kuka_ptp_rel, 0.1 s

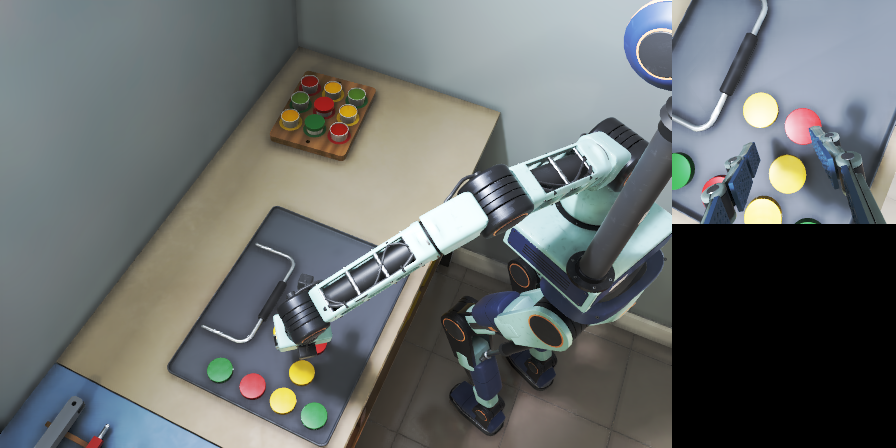R joints -89 65 -16 52 -2 69 108, 197 623 865, 27 -14 -95, -43 -90 1, 62. Torso joints 358. Base. Camera -281 912 2072, 45 -35 -82, -62 -79 0

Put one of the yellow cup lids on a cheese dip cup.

PTP_REL {A1 -0.19, A2 1.98, A3 0.19, A4 -3.54, A5 0.14, A6 1.72, A7 0.65}
